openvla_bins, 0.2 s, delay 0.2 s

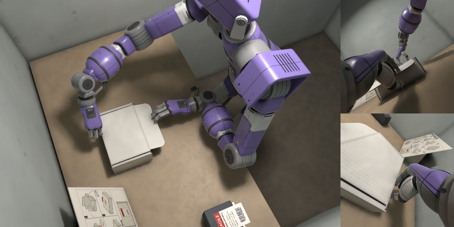R -303 66 1323, -16 50 85, 35 84 -42, 24, tips 15 27 125, 21 66 125, 4 66 125, -13 67 122. L -54 8 1372, -76 50 41, 56 19 81, 29, tips 15 -25 124, 21 -69 125, 4 -69 126, -13 -70 122. Base. Camera 2092, 0 -44 -90

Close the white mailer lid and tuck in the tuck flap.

128 128 128 128 128 128 65 128 128 128 128 128 128 128 128 128 128 128 128 126 128 125 128 128 128 56 128 127 128 128 128 128 128 128 128 128 131 128 128 128 128
